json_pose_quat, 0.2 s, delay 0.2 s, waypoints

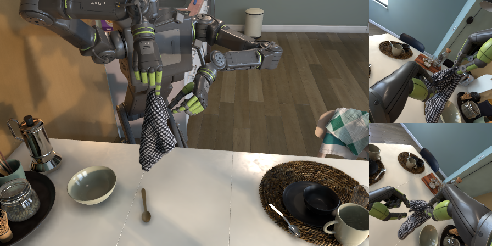R 469 -171 400, 1 -1 -100, 96 -27 1, 0, tips 16 38 125, 16 55 126, 6 45 63, -10 43 56, -22 42 51. L 468 -122 325, -8 -90 -42, -100 9 0, 6, tips 15 -31 124, 15 -61 125, 6 -44 75, -10 -40 66, -21 -39 59. Camera 1182 -425 814, -74 35 -58, 45 89 -4
{"right": {"position": [0.469, -0.171, 0.400], "rotation": [0.006, 0.798, 0.602, 0.003], "gripper": 0.000, "thumb": [0.016, 0.038, 0.125], "index": [0.016, 0.055, 0.126], "middle": [0.006, 0.045, 0.063], "ring": [-0.010, 0.043, 0.056], "little": [-0.022, 0.042, 0.051]}, "left": {"position": [0.468, -0.122, 0.325], "rotation": [0.397, 0.571, -0.620, 0.363], "gripper": 0.006, "thumb": [0.015, -0.031, 0.124], "index": [0.015, -0.061, 0.125], "middle": [0.006, -0.044, 0.075], "ring": [-0.010, -0.040, 0.066], "little": [-0.021, -0.039, 0.059]}}

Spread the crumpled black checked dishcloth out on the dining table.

{"right": {"position": [0.469, -0.172, 0.401], "rotation": [0.007, 0.796, 0.606, 0.004], "thumb": [0.020, 0.077, 0.104], "index": [0.025, 0.015, 0.103], "middle": [0.006, 0.044, 0.063]}, "left": {"position": [0.470, -0.124, 0.324], "rotation": [0.402, 0.557, -0.634, 0.355], "gripper": 0.007, "thumb": [0.015, -0.032, 0.124], "index": [0.015, -0.062, 0.125], "middle": [0.006, -0.043, 0.074], "ring": [-0.010, -0.040, 0.067], "little": [-0.021, -0.038, 0.059]}}
